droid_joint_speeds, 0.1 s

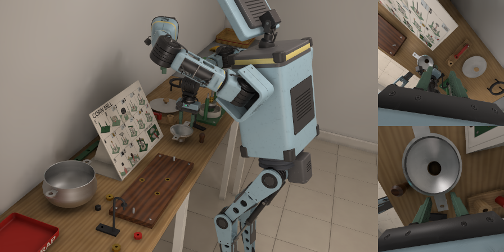R joints 102 -4 -104 89 83 -77 -11, 371 103 58, 0 0 -100, 96 28 0, 46. L joints 137 36 -103 97 -67 92 -77, 480 178 330, 0 0 -100, 71 -71 0, 41. Torso joints 467. Base. Camera -611 1661 1020, 47 -75 -47, -82 -57 10

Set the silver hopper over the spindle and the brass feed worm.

[0.00, 0.00, 0.00, 0.00, 0.00, 0.00, 0.00, 0.94, 0.00, 0.00, 0.00, 0.00, 0.00, 0.00, 0.00, 0.63, 0.000, 0.000, 0.000, 0.00]
